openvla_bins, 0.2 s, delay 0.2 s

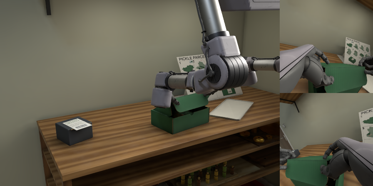R 303 -1 1362, -73 64 -22, -56 -39 74, 8, tips 17 31 123, 22 64 123, 5 44 70, -11 41 62, -27 38 56. L 147 33 1257, 62 34 70, 59 39 -71, 23, tips 15 -20 125, 23 -73 126, 5 -44 74, -11 -40 66, -27 -38 59. Base. Camera 525, -3 -96 -27

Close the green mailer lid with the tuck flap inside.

128 132 129 145 122 141 0 127 117 134 129 138 134 128 128 127 128 129 127 128 129 127 129 133 129 148 126 138 13 129 119 126 127 137 126 128 128 127 128 128 127 128 128 127 128 128 128
